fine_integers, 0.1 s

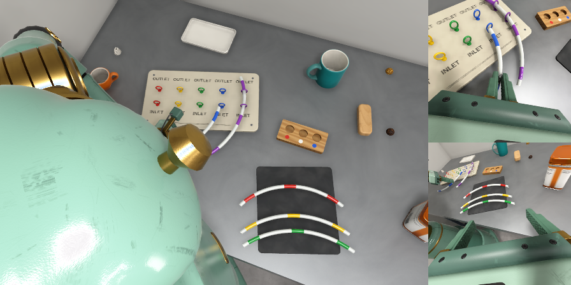R 352 -235 989, 29 78 -55, 91 -41 -9, 110. L 231 328 888, 65 8 -76, 10 -99 -1, 8. Base. Camera 123 -71 1823, 15 36 -92, 88 -47 -4
35180,-23456,98854,-20044,-12285,-9940,11000,23070,32844,88779,-28982,-1445,-10727,832,0,0,0

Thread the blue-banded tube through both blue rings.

35185,-23462,98843,-20039,-12282,-9944,11000,23160,32709,88319,-28994,-1429,-10713,31,3,-1,0
